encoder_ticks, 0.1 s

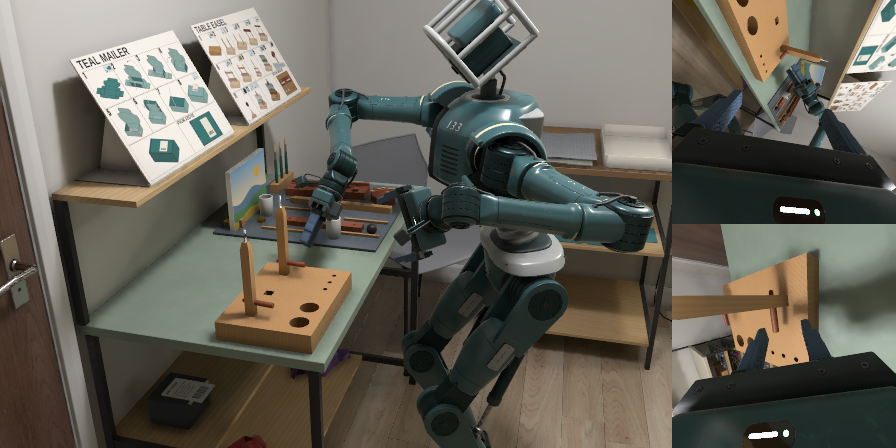R joints 92 25 -106 112 -130 50 124, 472 42 117, 47 45 -75, -17 -79 -59, 47. L joints 99 119 -89 122 -37 67 -153, 309 357 273, 44 -75 -49, 24 -43 87, 110. Torso joints 368. Base. Camera 509 1629 835, -6 -92 -39, -100 8 -3
3097,2331,847,3322,569,2612,3459,47,3172,3397,1038,3437,1625,2805,302,110,368,0,0,2048

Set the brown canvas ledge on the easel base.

3139,2381,816,3376,603,2602,3345,82,3172,3398,1037,3437,1625,2805,301,110,369,0,0,2048
